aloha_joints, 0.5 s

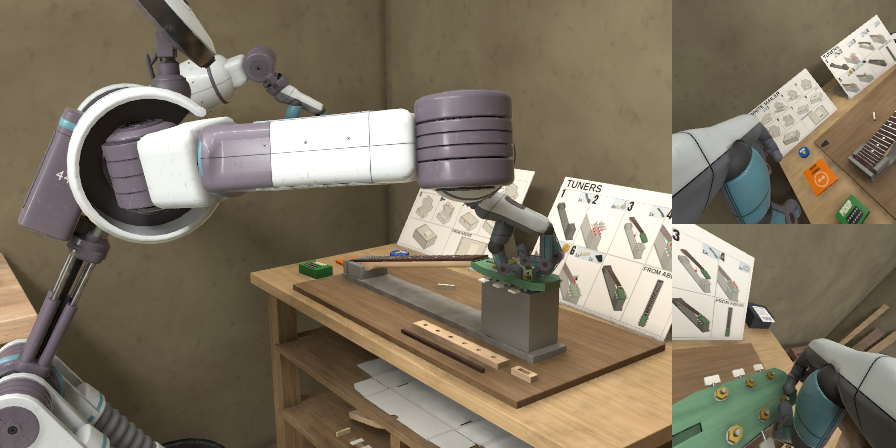R joints 127 50 -107 117 52 -94 112, 725 -249 166, 4 -6 -100, 73 -68 7, 4, tips 24 40 133, 27 75 136, 9 55 87. L joints 115 97 -67 121 85 -73 26, 563 518 350, 0 0 -100, -100 0 0, 42, tips 22 -16 147, 21 -101 148, 9 -55 93. Torso joints 425. Base. Camera -19 -1274 566, 33 92 -23, 94 -35 -4
[2.001, 1.695, -1.166, 2.115, 1.482, -1.266, 0.455, 0.35, 0.022, -0.016, 0.147, 0.021, -0.101, 0.148, 0.009, -0.055, 0.093, 2.225, 0.869, -1.871, 2.041, 0.915, -1.640, 1.951, 0.03, 0.024, 0.040, 0.133, 0.027, 0.075, 0.136, 0.009, 0.055, 0.087, 0.425, 0.000, 0.000, 0.000]

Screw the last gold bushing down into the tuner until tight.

[2.000, 1.695, -1.168, 2.115, 1.481, -1.265, 0.454, 0.35, 0.021, -0.016, 0.147, 0.021, -0.101, 0.148, 0.009, -0.055, 0.092, 2.289, 1.095, -1.944, 2.059, 0.969, -0.919, 1.042, 0.03, 0.024, 0.041, 0.133, 0.027, 0.075, 0.136, 0.009, 0.054, 0.092, 0.425, 0.000, 0.000, 0.000]
